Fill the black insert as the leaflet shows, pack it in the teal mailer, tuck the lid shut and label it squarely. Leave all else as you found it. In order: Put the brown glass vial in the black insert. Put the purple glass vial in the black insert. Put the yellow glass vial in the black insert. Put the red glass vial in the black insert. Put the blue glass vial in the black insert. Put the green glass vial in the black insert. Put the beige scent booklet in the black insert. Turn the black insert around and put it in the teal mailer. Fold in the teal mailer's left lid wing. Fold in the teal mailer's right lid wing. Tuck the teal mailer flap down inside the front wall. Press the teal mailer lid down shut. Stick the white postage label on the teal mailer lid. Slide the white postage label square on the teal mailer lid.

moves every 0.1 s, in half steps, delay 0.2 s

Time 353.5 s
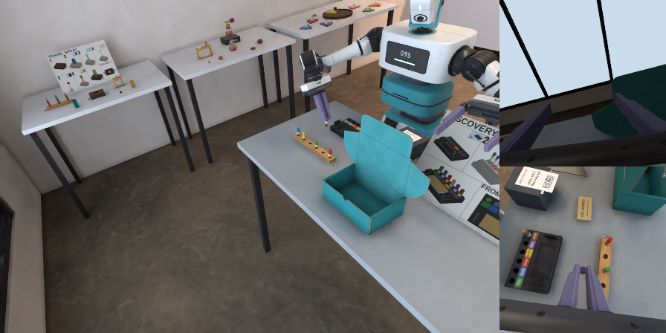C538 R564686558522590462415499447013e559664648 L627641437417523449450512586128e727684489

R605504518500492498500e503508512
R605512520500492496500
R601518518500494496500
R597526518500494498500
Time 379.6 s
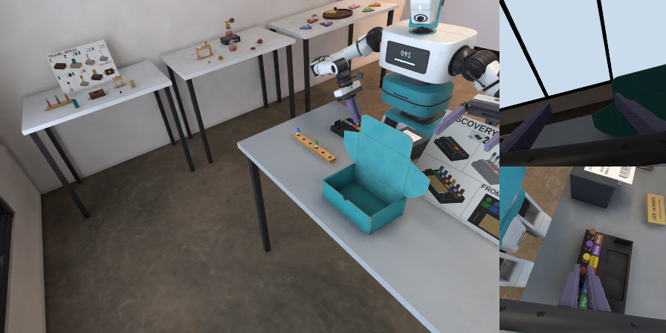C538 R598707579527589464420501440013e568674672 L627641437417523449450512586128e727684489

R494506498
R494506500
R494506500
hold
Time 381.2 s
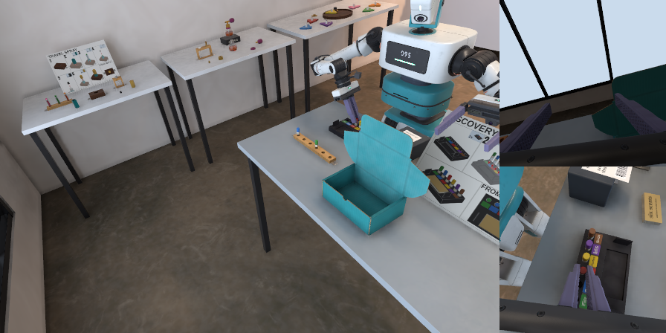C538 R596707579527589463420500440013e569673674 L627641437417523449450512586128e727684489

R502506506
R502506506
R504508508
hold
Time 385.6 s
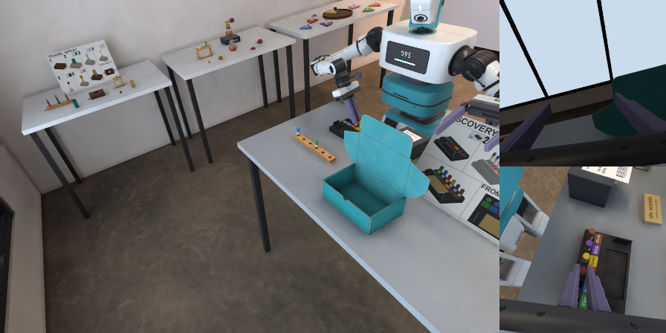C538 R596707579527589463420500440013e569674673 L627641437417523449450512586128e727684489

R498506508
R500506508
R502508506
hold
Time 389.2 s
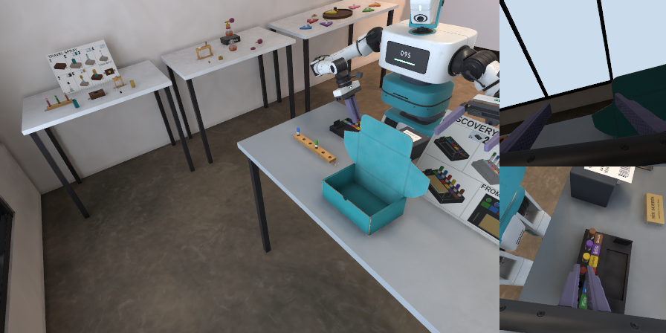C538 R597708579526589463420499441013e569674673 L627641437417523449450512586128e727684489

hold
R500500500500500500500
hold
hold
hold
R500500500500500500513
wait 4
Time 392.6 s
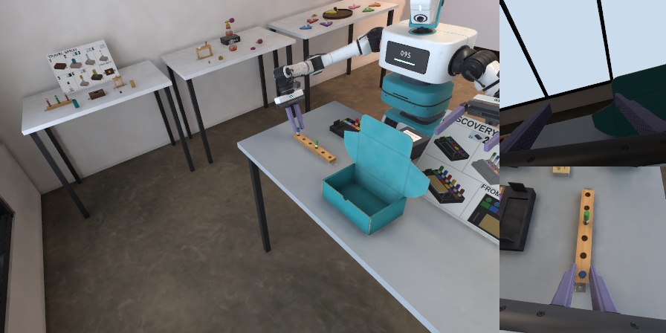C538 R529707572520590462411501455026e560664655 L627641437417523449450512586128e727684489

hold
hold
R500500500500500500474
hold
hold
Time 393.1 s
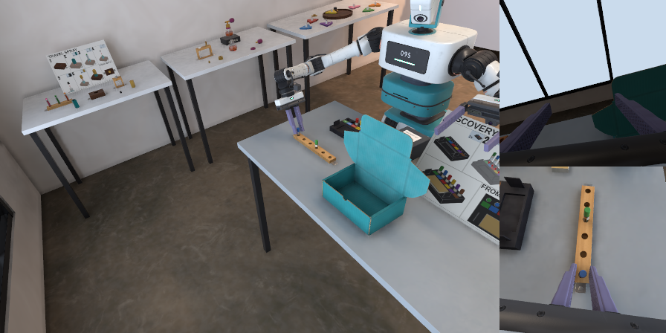C538 R529709572520590462411501455026e560665655 L627641437417523449450512586128e727684489

hold
R500494500
R500482500
R500464500
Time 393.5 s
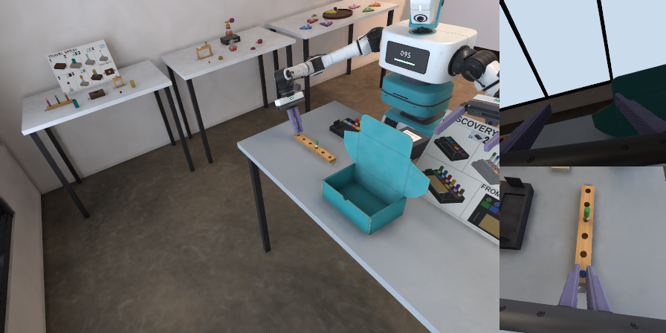C538 R529708572520590462411501455013e560665655 L627641437417523449450512586128e727684489

R504446500
R516434503
R542438508500498498500
R567448512
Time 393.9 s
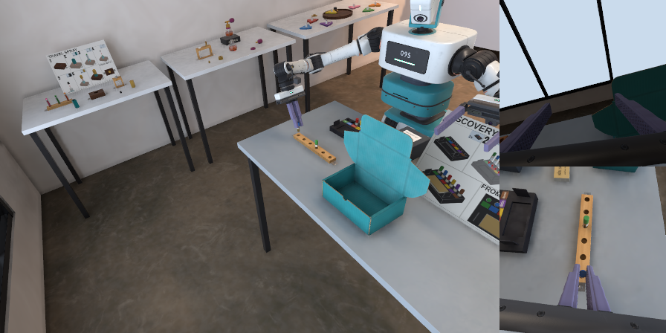C538 R530697572520590462411500455013e559660655 L627641437417523449450512586128e727684489

R587464517500496500500
R599476518500494500500
R605484518500494498500
R605490518500494496500
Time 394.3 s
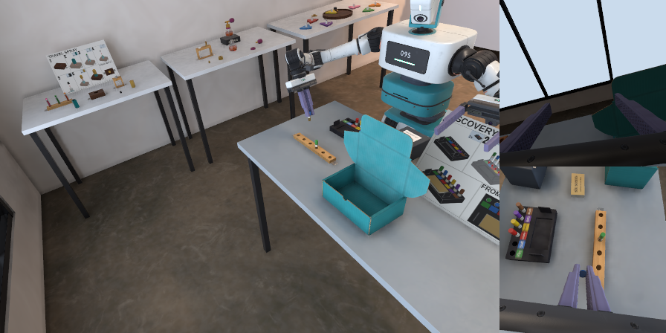C538 R545689575519590462411500454013e559660661 L627641437417523449450512586128e727684489

R605496518498492496500e513514525
R605502520498488498500
R605510520500488498500
R603516520500488498500
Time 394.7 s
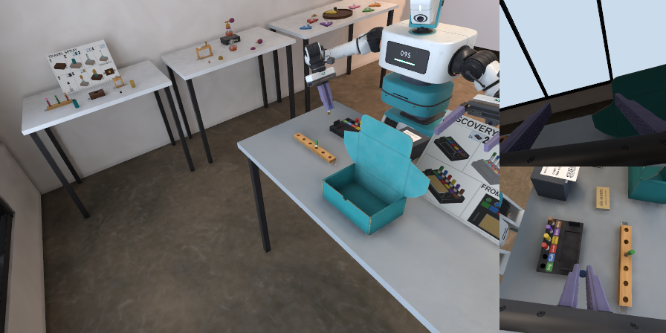C538 R568687579522590462414500449013e562662669 L627641437417523449450512586128e727684489

R597524518500486498500
R583532515500488498500
R554544509
R524550503500496498500
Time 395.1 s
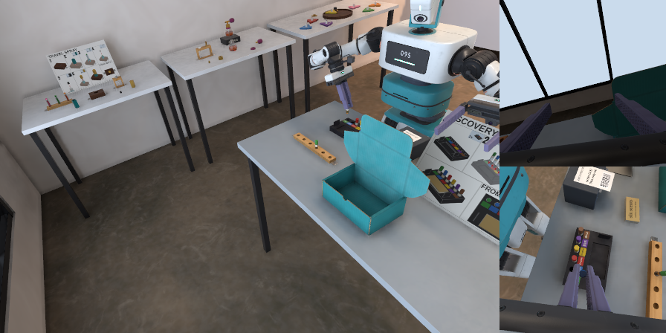C538 R590691583525590465419499441013e565665673 L627641437417523449450512586128e727684489

R508542500
R502528500
R500512500
hold
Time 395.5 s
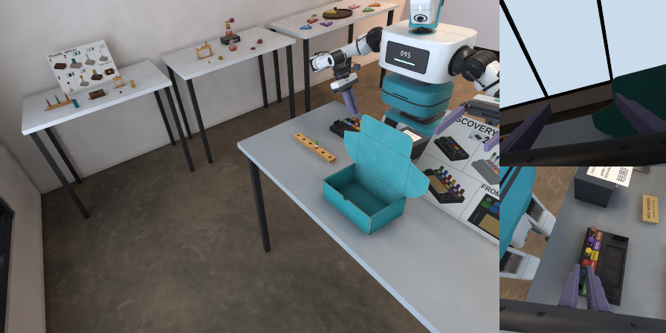C538 R595701584527590465421500439013e568669676 L627641437417523449450512586128e727684489

hold
R498502502
R496504504
R496506504
R496508502
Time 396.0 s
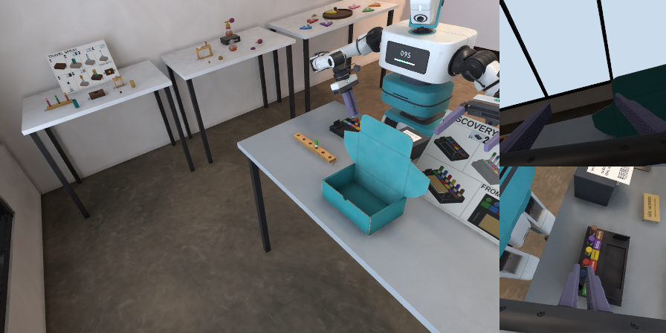C538 R595702584527590465421500439013e568670677 L627641437417523449450512586128e727684489

R498512500
R500512498
R500510498
R500500500
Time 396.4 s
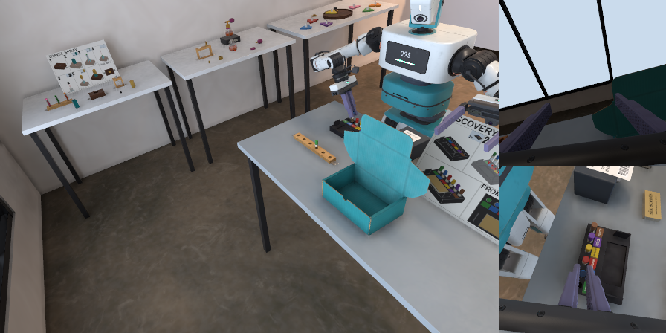C538 R594704585527590465421500439013e569670678 L627641437417523449450512586128e727684489

hold
hold
hold
hold
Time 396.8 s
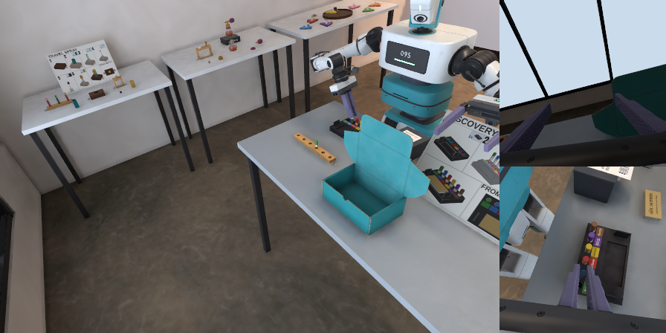C538 R594704585527590465420500439013e569670678 L627641437417523449450512586128e727684489

hold
hold
R502504500
hold
R500506500
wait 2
R502506498
R500506500
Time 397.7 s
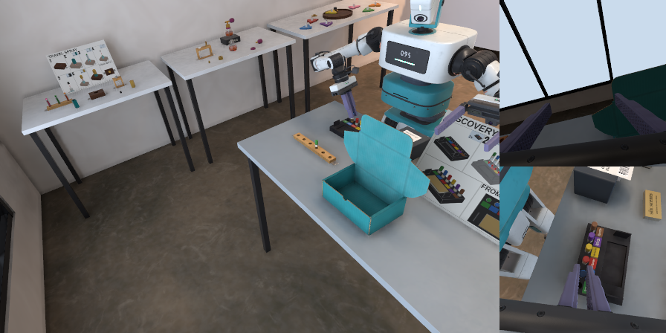C538 R594704585527590465421500439013e569670678 L627641437417523449450512586128e727684489

hold
R502506502
hold
R504506500
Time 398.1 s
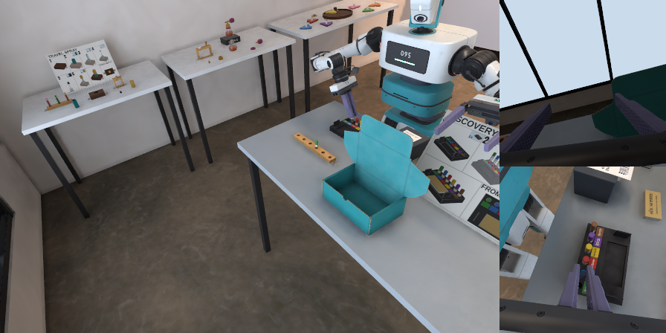C538 R594704585526590465420500439013e569670678 L627641437417523449450512586128e727684489

R504506498
R502506498
hold
R502506496
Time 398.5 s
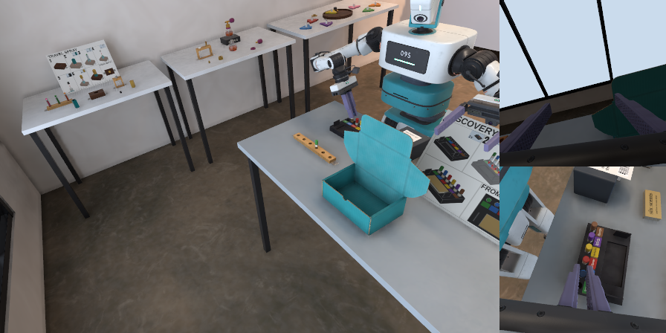C538 R594704585526590465420500439013e569670678 L627641437417523449450512586128e727684489

R500506496
R498506498
hold
R496506500
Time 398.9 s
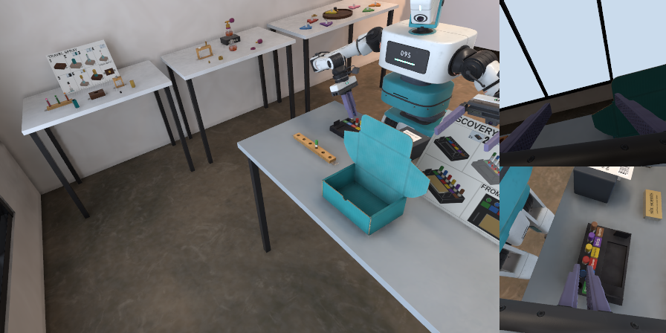C538 R594704585527590466421500439013e569670678 L627641437417523449450512586128e727684489

R496506502
hold
R498506504
R498506506
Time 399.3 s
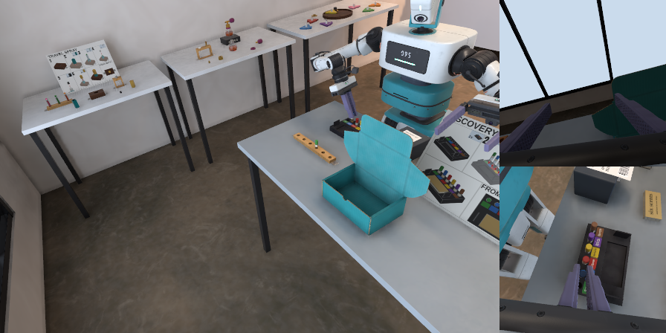C538 R594704585527590465421500439013e569670678 L627641437417523449450512586128e727684489

hold
R500506506
R502508506
R504508504
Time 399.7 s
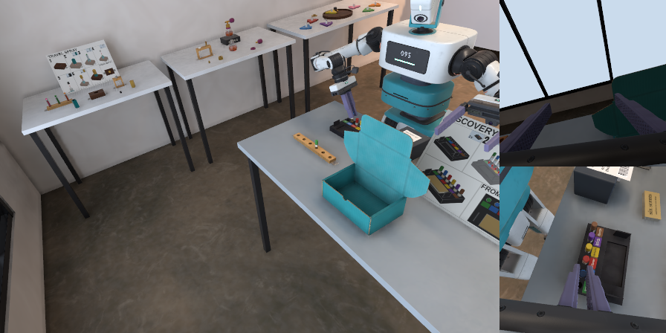C538 R594704585527589464420500439013e570670679 L627641437417523449450512586128e727684489

R506506502
hold
R506508500
R506506496
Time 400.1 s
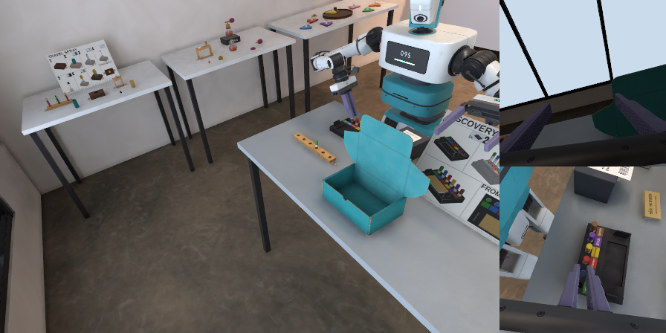C538 R594704585526590465420499440013e569670679 L627641437417523449450512586128e727684489

R506506496500500498500
R504506496
R502506494
R500506492
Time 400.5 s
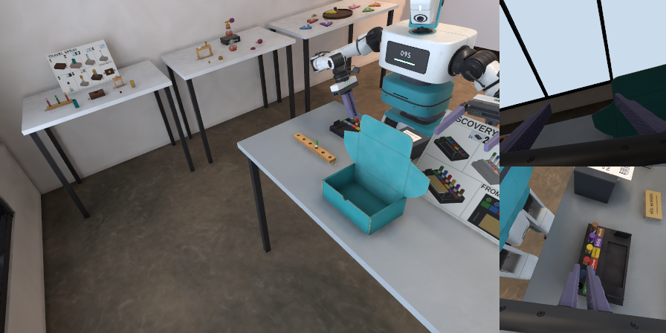C538 R595704585526590465420500440013e569670678 L627641437417523449450512586128e727684489

R498506494
R498504498
R500502502
R500504502
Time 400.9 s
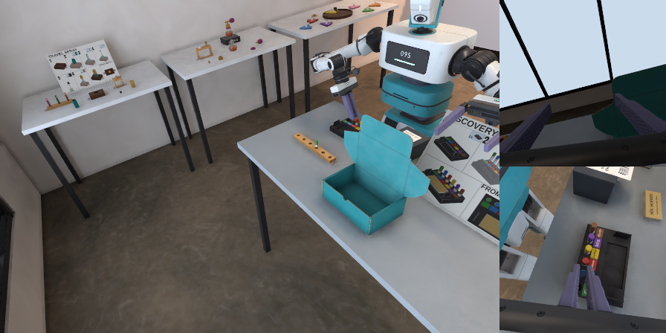C538 R595705584527590465420500440013e569671677 L627641437417523449450512586128e727684489

R500506500
R500506500
R500506500
R500506500
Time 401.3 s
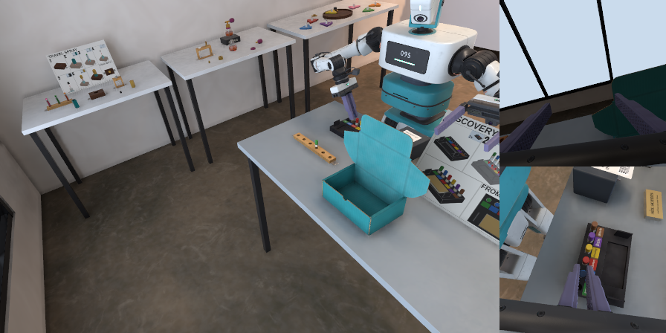C538 R595706584527590465420500440013e570671678 L627641437417523449450512586128e727684489

R500506500
R500506500
R500506500
R500506500
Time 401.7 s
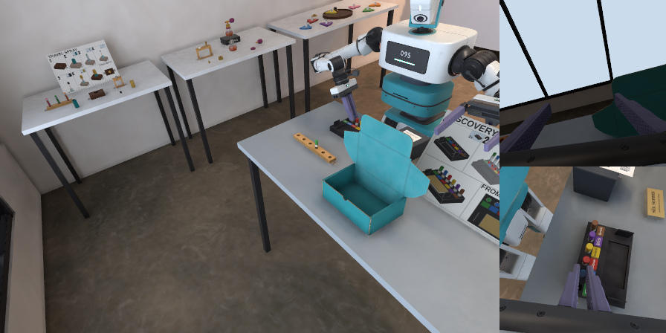C538 R595707584527590465420500440013e570671678 L627641437417523449450512586128e727684489

R500506500
R500508500
R500508500
R500506500
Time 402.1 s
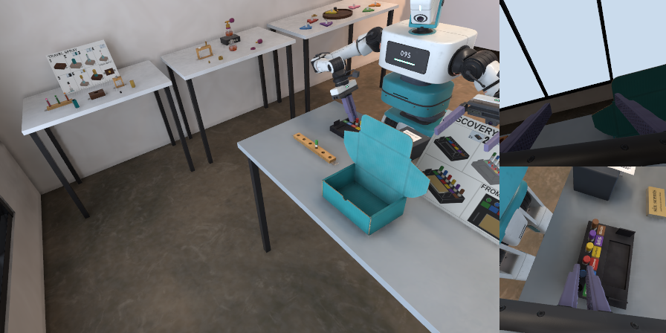C538 R595708584527590465420500440013e570672679 L627641437417523449450512586128e727684489

R500506500
R500508500
R500508500500500498500
hold
hold
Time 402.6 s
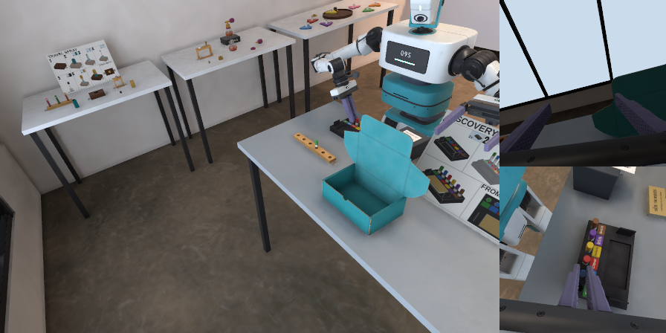C538 R595709584527590465420500440013e571672679 L627641437417523449450512586128e727684489

R500506500502500500500
R500506502
R500500500500500500500
hold
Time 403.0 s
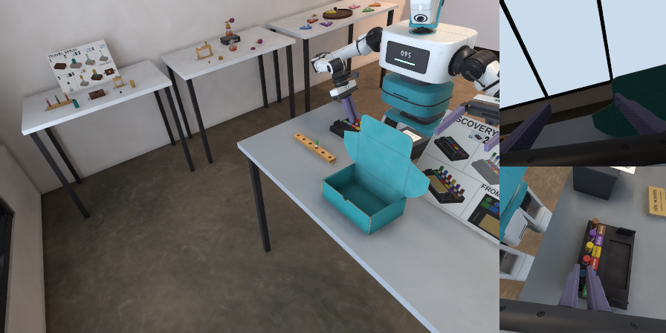C538 R595709584527589465420501440013e571672679 L627641437417523449450512586128e727684489

hold
hold
hold
R500500500500500500513
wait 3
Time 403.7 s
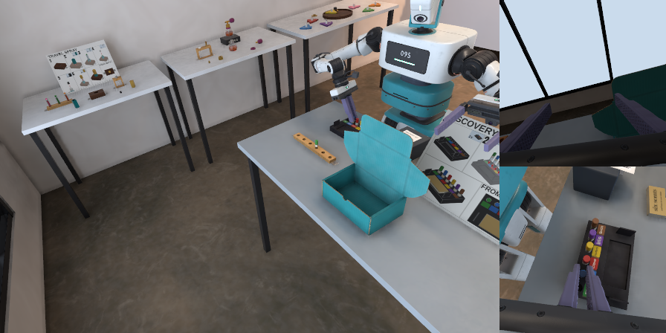C538 R595709584527589465420501440016e571672679 L627641437417523449450512586128e727684489

R498498500
R496486504
R494472506
R488454505
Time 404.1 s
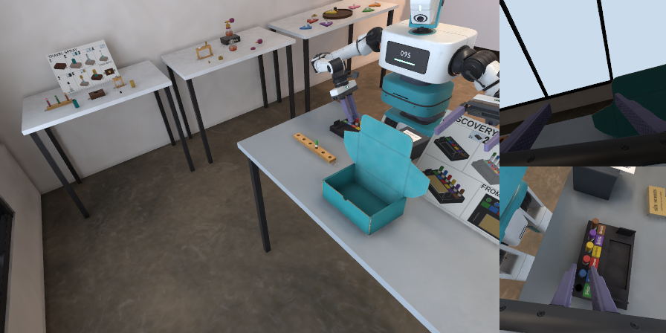C538 R595708584527589465420501440026e570671679 L627641437417523449450512586128e727684489

R476444499
R453452473500502500500
R435464448500504500500
R427472438500504500500
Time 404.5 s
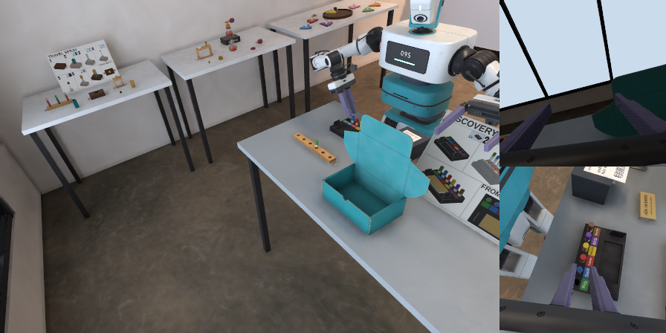C538 R591699585527589465420500440026e568668678 L627641437417523449450512586128e727684489

R428476436500506500500
R426482434500506502500
R424488431500506502500
R424498431
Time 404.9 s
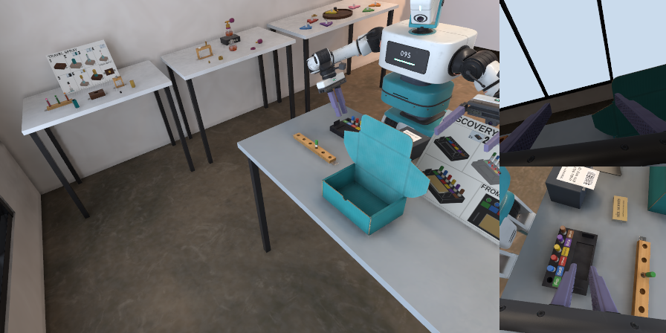C538 R576692572527589464418501442026e562666663 L627641437417523449450512586128e727684489

R422506433500506502500
R424512433500506504500
R426520436498506504500
R437532444
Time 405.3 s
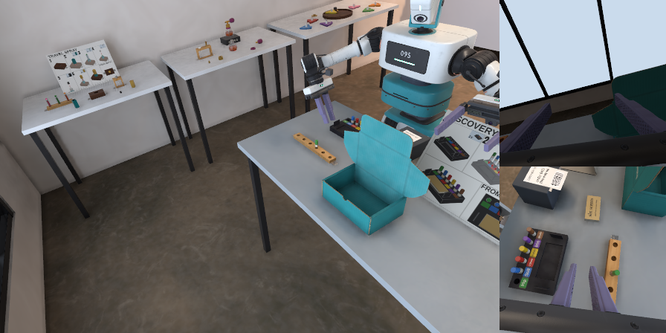C538 R557691555525590464416502446026e559662644 L627641437417523449450512586128e727684489

R452544457500504502500
R473552478
R488554493
R496544500
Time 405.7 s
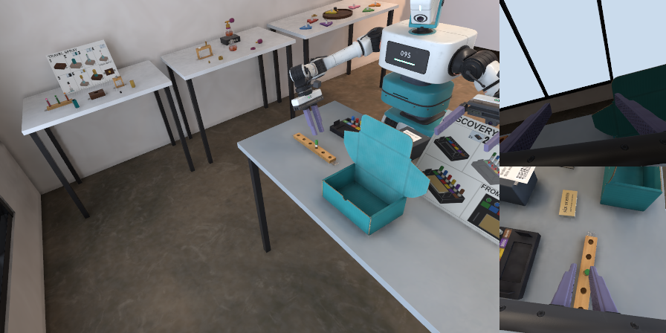C538 R546699544524590463415502448026e559661634 L627641437417523449450512586128e727684489

R500530500
R500516500
hold
hold
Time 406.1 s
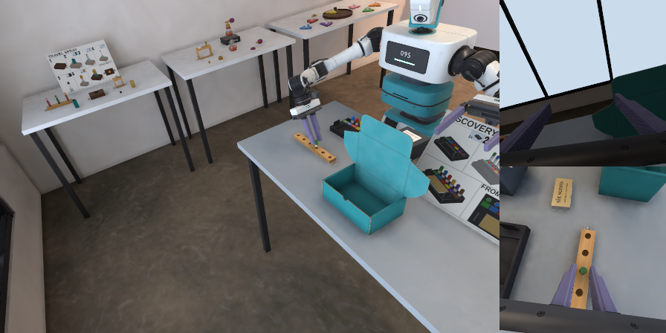C538 R545707544523590463415501448026e560664635 L627641437417523449450512586128e727684489

R500500500500500502474
hold
hold
hold
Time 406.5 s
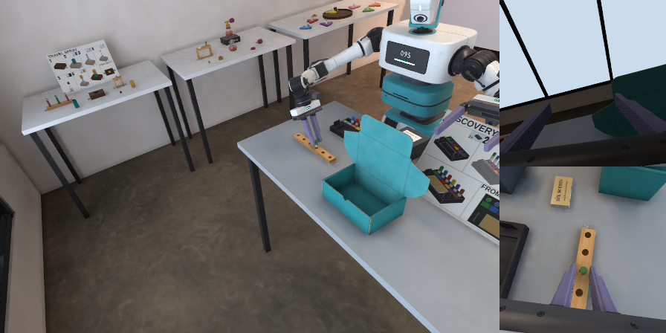C538 R545707544522590463415500448026e560665636 L627641437417523449450512586128e727684489

hold
hold
hold
R500490500
R500476500
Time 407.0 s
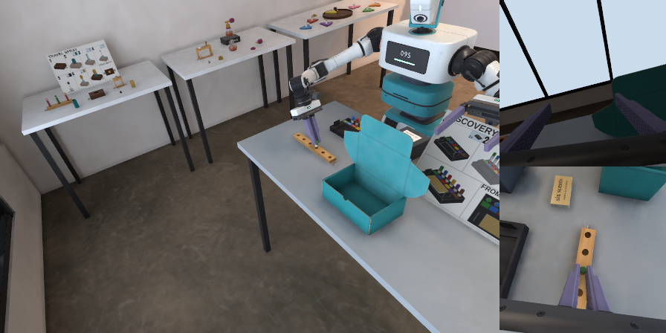C538 R545707544522590463415500448013e560665636 L627641437417523449450512586128e727684489

R502456500
R504440502
R517436517
R536440538500498498500
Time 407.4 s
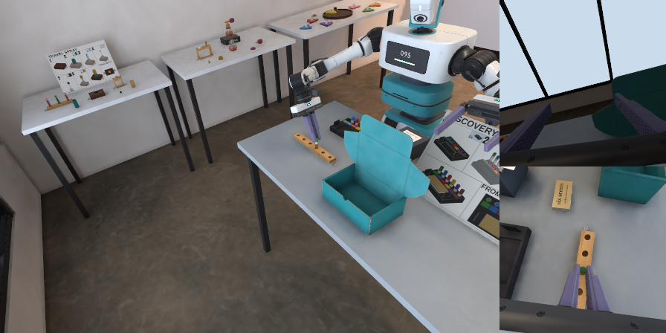C538 R545700544522590462415499448013e559661635 L627641437417523449450512586128e727684489

R551454557500494498500
R564468568500494498500e501512560
R570478572500494498500e504516562
R572484574500492498500
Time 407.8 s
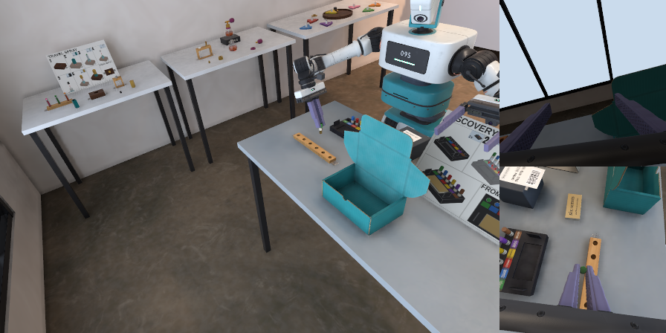C538 R552689552523590463415499447013e558659642 L627641437417523449450512586128e727684489

R574492576502492498500
R574500576502492498500
R574508576
R574516576500494496500
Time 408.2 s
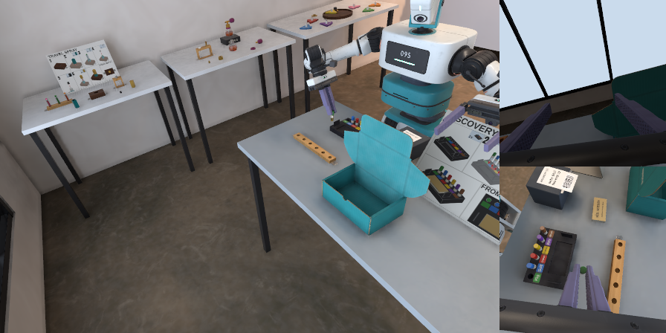C538 R570685570524590464418498442013e560662661 L627641437417523449450512586128e727684489

R570522572500492496500
R564528566502492498500
R549540549
R526550528
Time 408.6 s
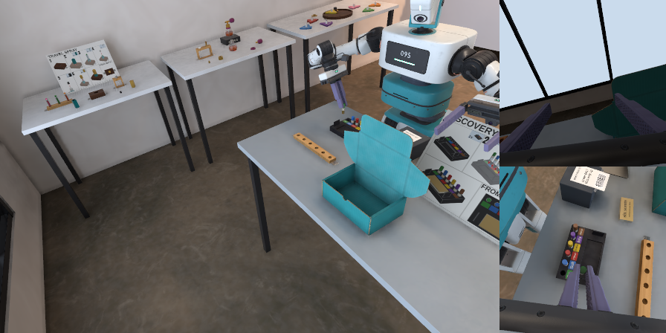C538 R585689586526590464421499439013e566664678 L627641437417523449450512586128e727684489

R509548511500498498500
R504536504
R500520500
hold
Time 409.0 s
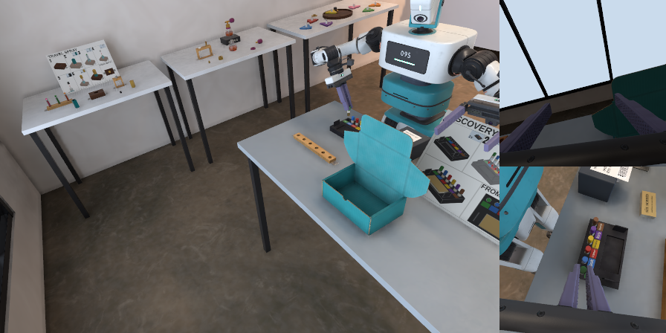C538 R590698591527590465422500437013e570665685 L627641437417523449450512586128e727684489

hold
R500500500
R500504500
R498508502
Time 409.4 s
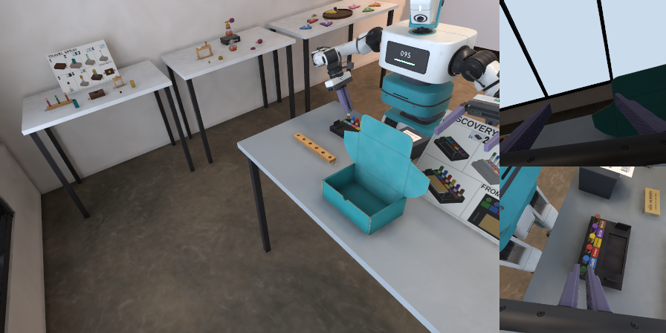C538 R590701592527590465422500437013e571666685 L627641437417523449450512586128e727684489

R498510502
R498512500
R500512500
R500500500
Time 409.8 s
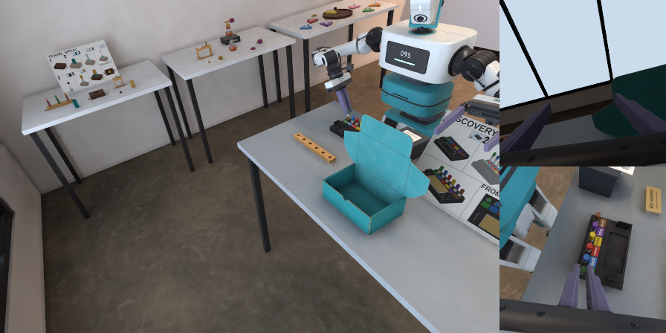C538 R590702592527590465422500437013e572666686 L627641437417523449450512586128e727684489

hold
hold
hold
hold
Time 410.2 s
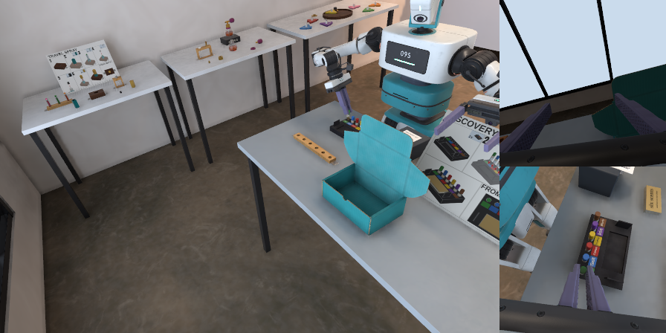C538 R590702592527590465422500437013e572666686 L627641437417523449450512586128e727684489

hold
hold
R500502500
R500504500
R500506500
hold
hold
R500506500
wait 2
R502506502
R502506500
R502506498
R500506498
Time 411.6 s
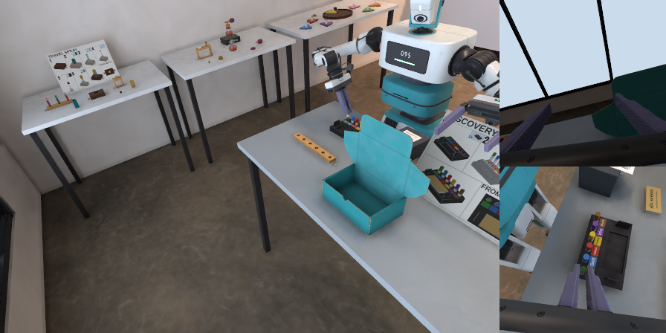C538 R590702592527590465422499438013e572666686 L627641437417523449450512586128e727684489

R498506498
hold
R498506500
R496506500
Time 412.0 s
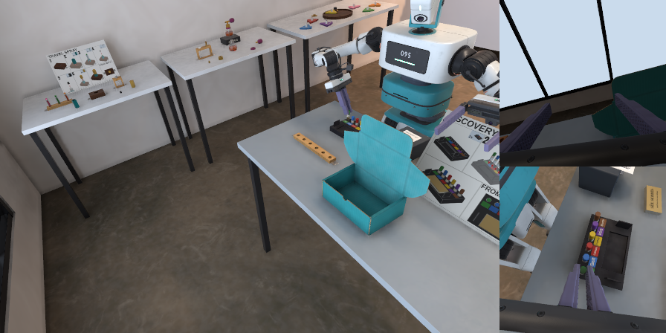C538 R590703592528590466422500437013e572666686 L627641437417523449450512586128e727684489

R498506502
R498506504
hold
R500506504
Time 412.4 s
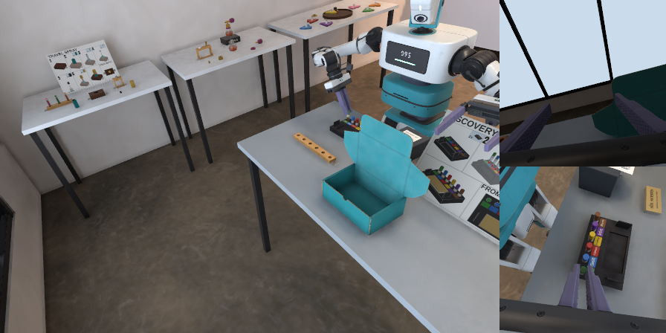C538 R590702592528589465422500437013e572666687 L627641437417523449450512586128e727684489

R502506506
hold
R504506502
hold
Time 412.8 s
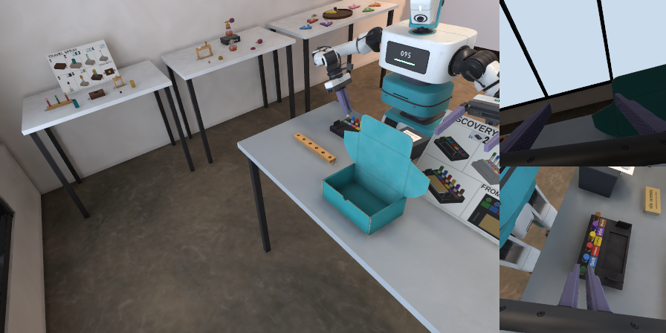C538 R590702592527589464422499438013e573666687 L627641437417523449450512586128e727684489

R504508500
R506508498
R504506496
R504506496
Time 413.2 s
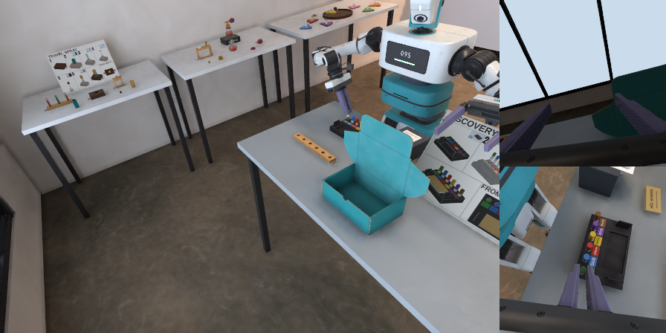C538 R590703592526590465422499438013e572666687 L627641437417523449450512586128e727684489

R502506494
R500504498
R498502500
R498504502
